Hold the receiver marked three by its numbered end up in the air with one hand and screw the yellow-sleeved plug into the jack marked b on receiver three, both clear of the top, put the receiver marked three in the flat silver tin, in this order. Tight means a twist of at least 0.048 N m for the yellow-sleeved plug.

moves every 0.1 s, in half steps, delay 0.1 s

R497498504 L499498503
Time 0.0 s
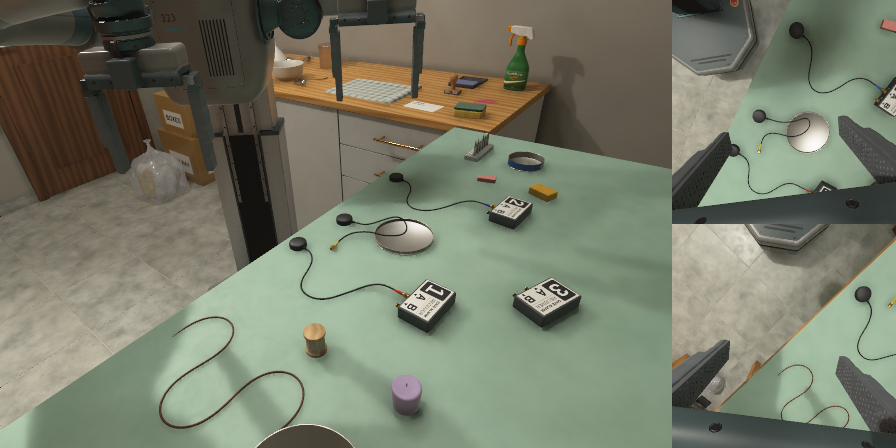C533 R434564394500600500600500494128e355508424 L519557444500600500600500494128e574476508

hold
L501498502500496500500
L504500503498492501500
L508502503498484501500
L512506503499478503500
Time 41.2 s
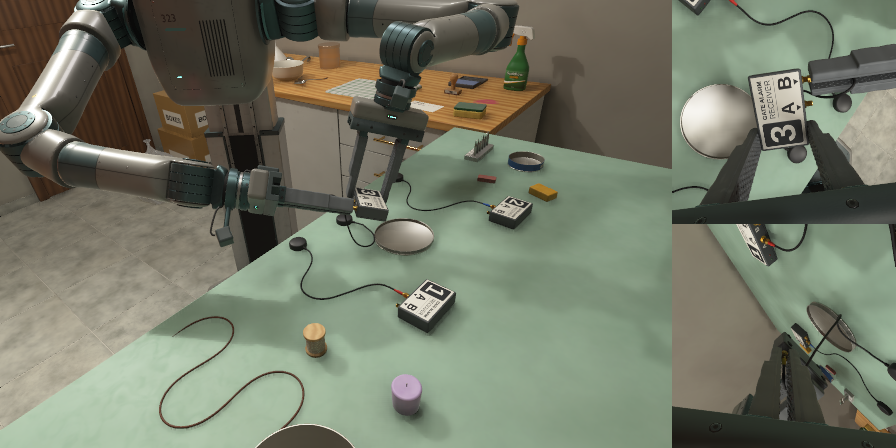C533 R504592404596527507477565572018e360563430 L511596419473596490404472493054e582534492

hold
R497496504
R497496504475492499500
R497496504434480496500
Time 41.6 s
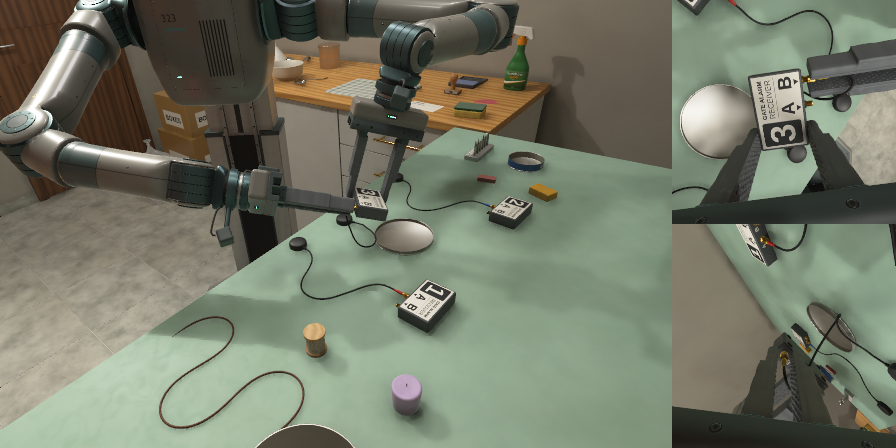C533 R504592404596527507476567571016e360563430 L511596419473596490404472493054e582534492

R497498504394470495500
R499498503370464493500
R498498501361462493500
R498498501359460492500
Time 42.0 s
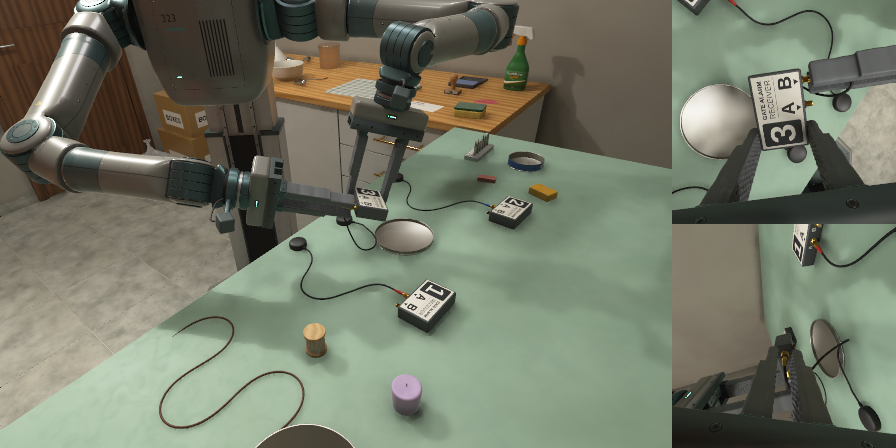C533 R504592404596527507472595511016e361569432 L511596419473596490404472493054e582534492

R496498502358460490500
R497498504356460491500
R497498504356460491500
R499496503357460493500
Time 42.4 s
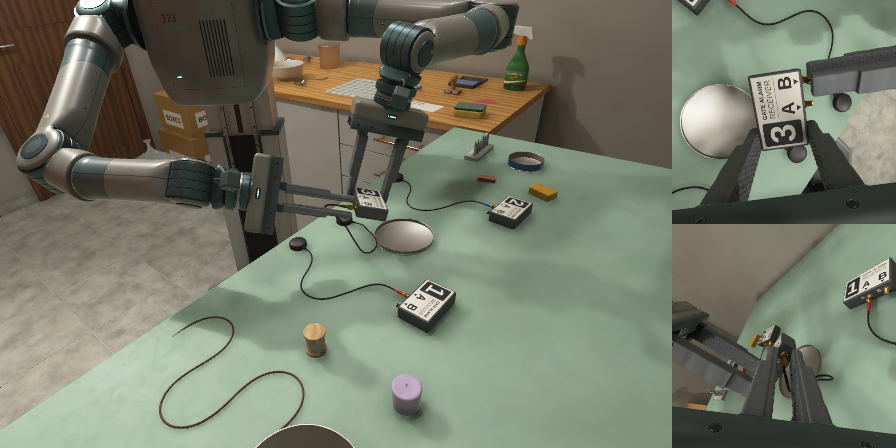C533 R504592404596527507484573433016e362576436 L511596419473596490404472493054e582534492

R499498503359460492500
R499498503359460492500
R499498503359460492500
R498496501358460490500
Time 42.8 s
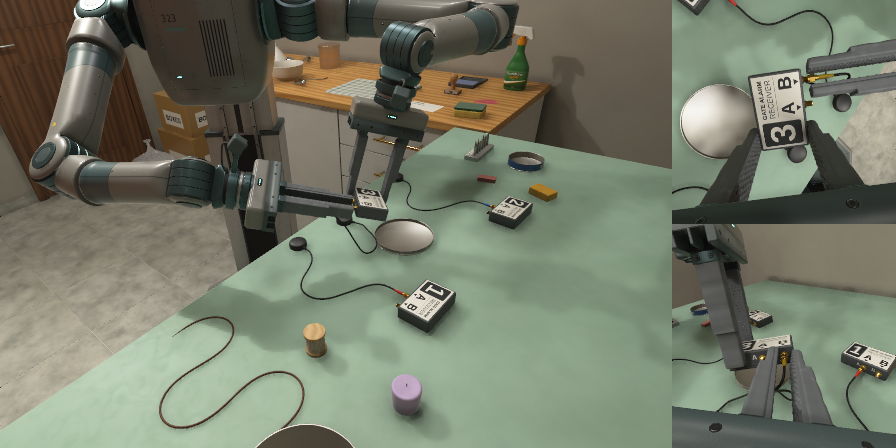C533 R504592404596527507507503400016e364581438 L511596419473596490404472493054e582534492

R497498504357460493500
R496498502356460491500
R497498504357460493500
R498498501357460493500
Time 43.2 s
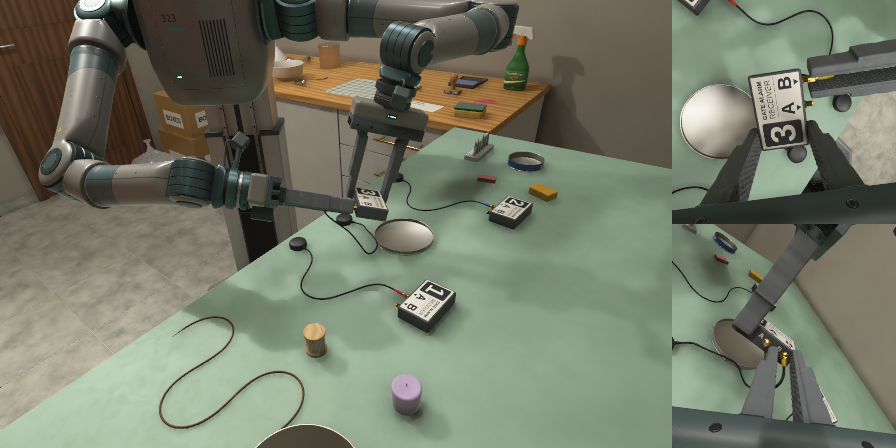C533 R504592404596527507525430433016e365584440 L511596419473596490404472493054e582534492

R499496503357460493500
R499496503357460493500
R497498504382466494500
R497498504425478496500
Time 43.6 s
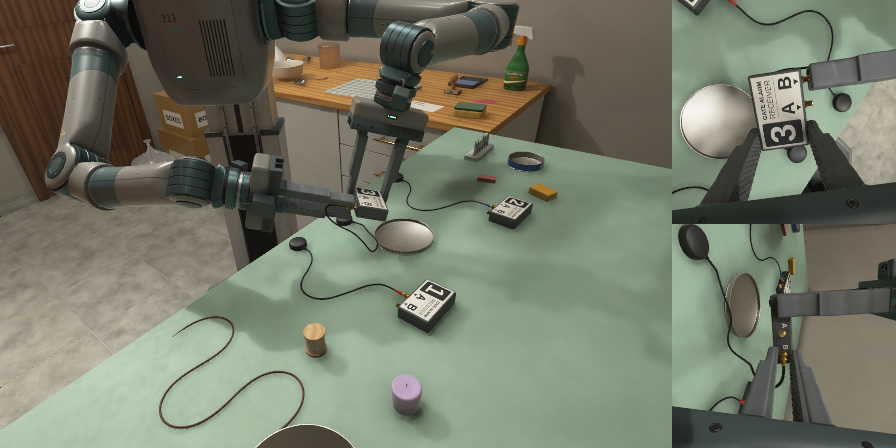C533 R504592404596527507527404507016e366586442 L511596419473596490404472493054e582534492

R497498504463490498485
R499496503
hold
hold
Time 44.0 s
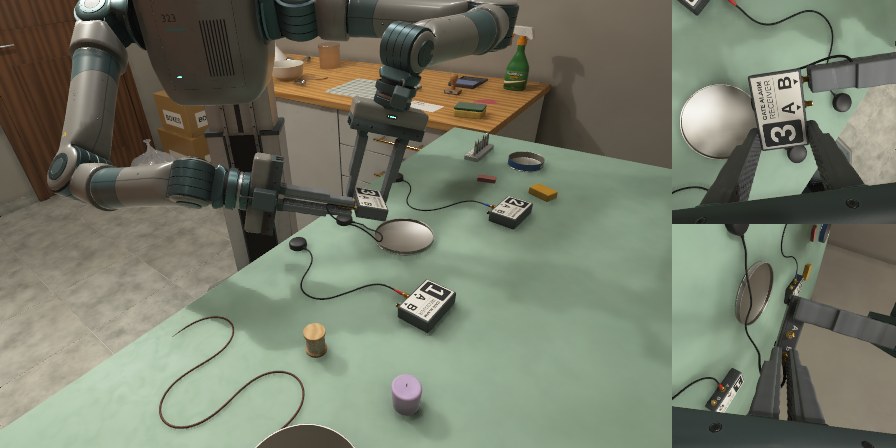C533 R504592404596527507525406524008e366586442 L511596419473596490404472493054e582534492

R499496503525506501500
R498496501568518503500
R498498501606530505500
R496498502630538507500
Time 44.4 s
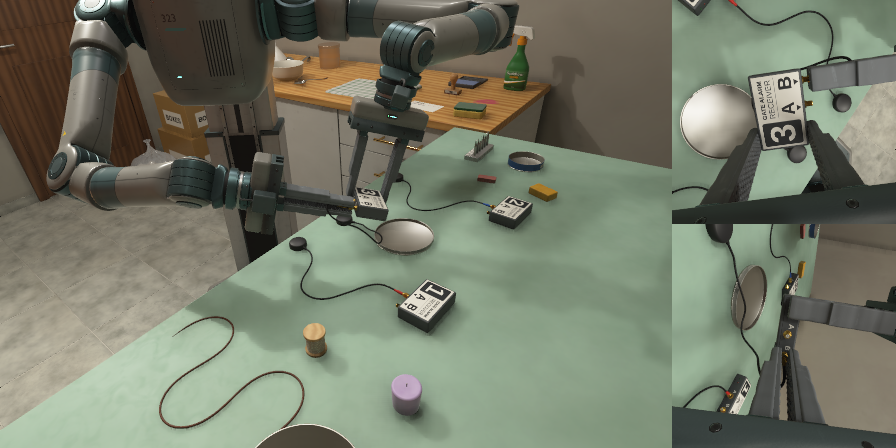C533 R504592404596527507528404494008e366586441 L511596419473596490404472493054e583534493

R497498504639540507500
R497498504641540508500
R497498504643540507500
R497496504643540507500
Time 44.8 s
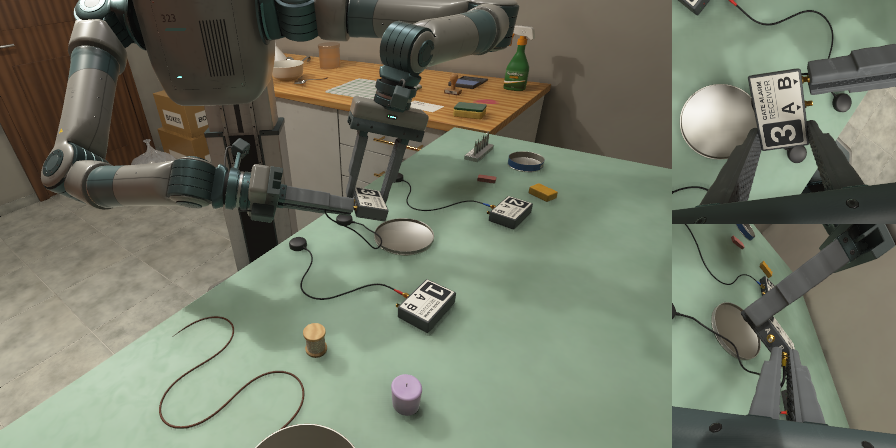C533 R504592404596527507522440423008e365584440 L511596419473596490404472493054e582534492

R499496503643540507500
R496496502643540507500
R497498504643540507500
R497498504641540508500
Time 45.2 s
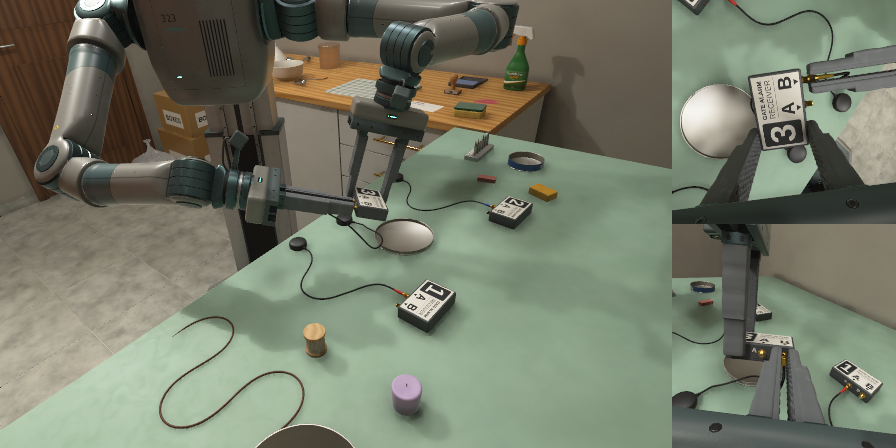C533 R504592404596527507502517401008e364581438 L511596419473596490404472493054e582534492

R497496504641540508500e493470481
R499496503641540508500 Le502494499
R499496503643540507500
R497496504643540507500
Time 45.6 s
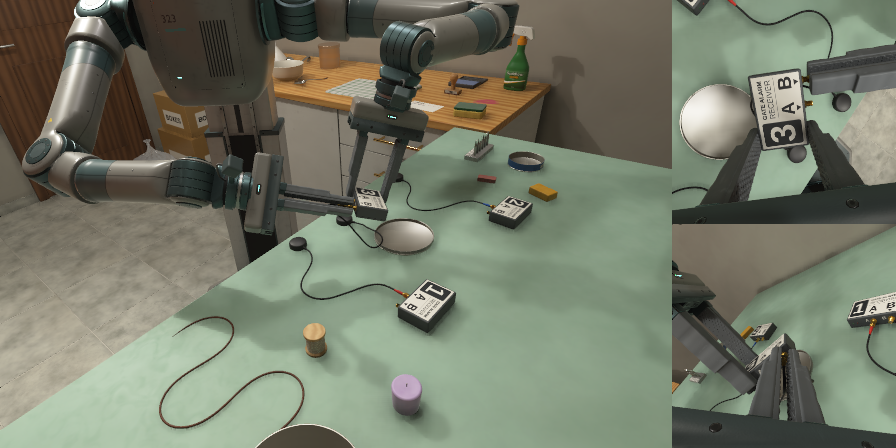C533 R504592404596527507481581445008e362576435 L511596419473596490404472493054e583533493

R497496504643540507500
R497498504641540508500
R497498504641540508500
R497496504641540508500
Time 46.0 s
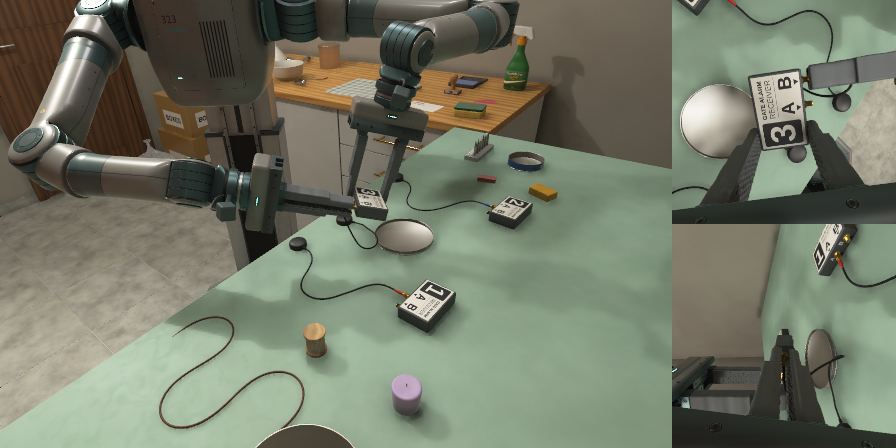C533 R504592404596527507472593525008e360570432 L511596419473596490404472493054e583533492

R497496504618532506500
R497496504575520504500
hold
hold
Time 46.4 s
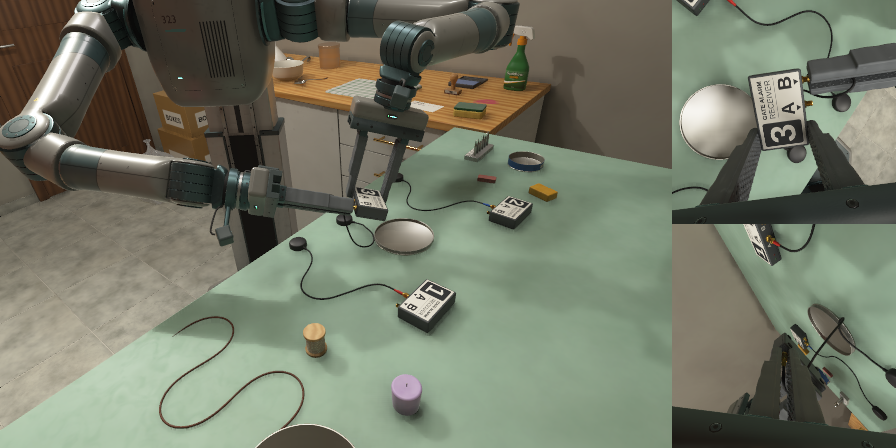C533 R504592404596527507476566571008e360564430 L511596419473596490404472493054e583533493

hold
R499496503502500499500
hold
R497496504500500500510
R497496504500500500508
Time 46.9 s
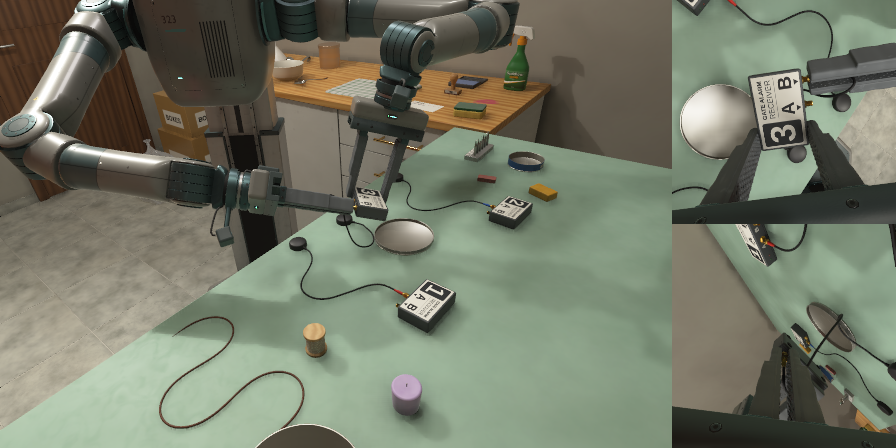C533 R504592404596527507477565573018e360564430 L511596419473596490404472493054e583533493

R496498502491498500500
R498498501454488497500
R499498503412474496500
R499498503379466493500
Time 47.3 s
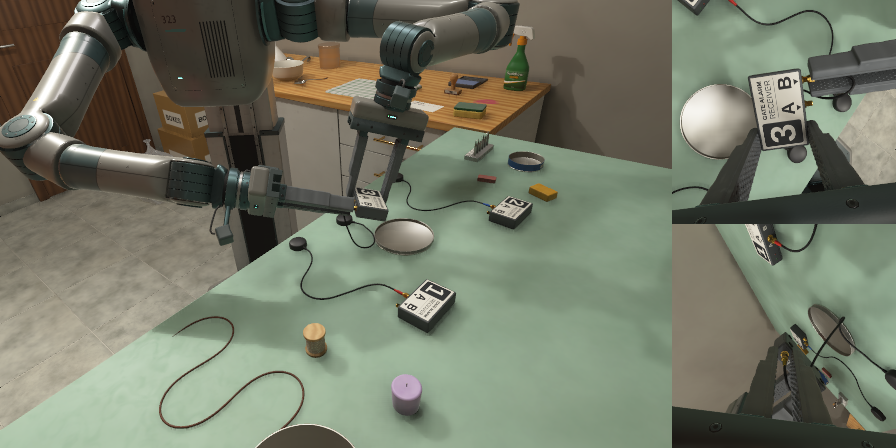C533 R504592404596527507474578557016e360566430 L511596419473596490404472493054e583533492

R497498504364462494500
R496498502361460491500
R496498502359460492500
R499500503359460492500
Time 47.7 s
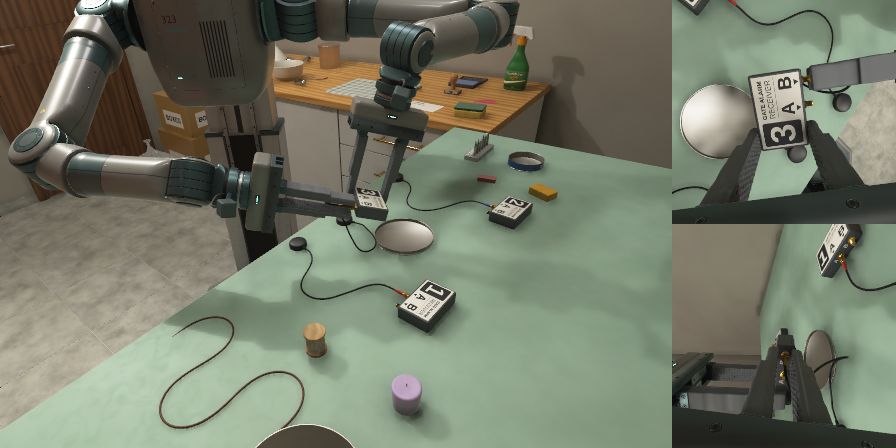C533 R504592404596527507475595480016e361573434 L511596419473596490404472493054e583533492

R499498503356460491500
R499496503356460491500
R497498504357460493500
R497498504359460492500
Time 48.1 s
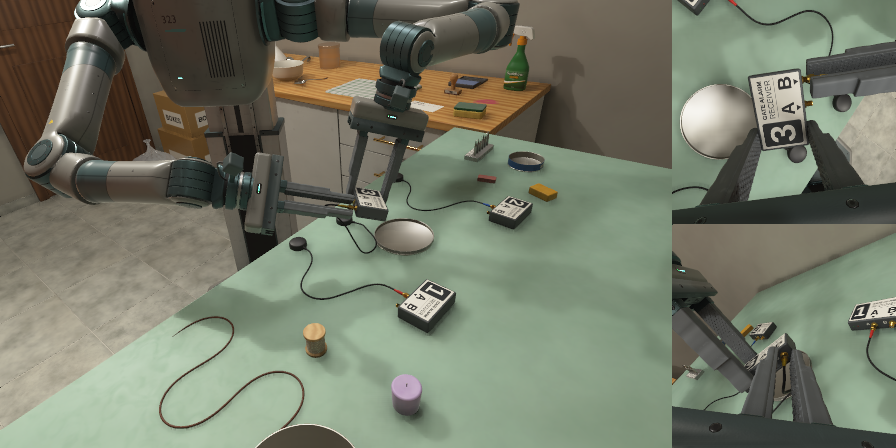C533 R504592404596527507492550414016e363579437 L511596419473596490404472493054e583533492

R497498504359460492500
R498496501358460490500
R499498503357460493500
R498496501357460493500
